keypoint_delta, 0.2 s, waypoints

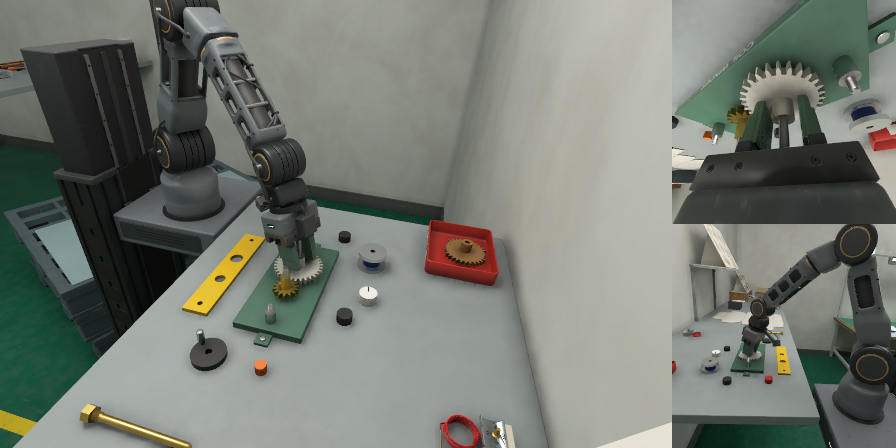R -48 434 568, 20 97 -16, 62 0 78, 34. Base. Camera 482, 3 53 85, 100 -5 0

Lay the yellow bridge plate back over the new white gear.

R500480500 B500500500
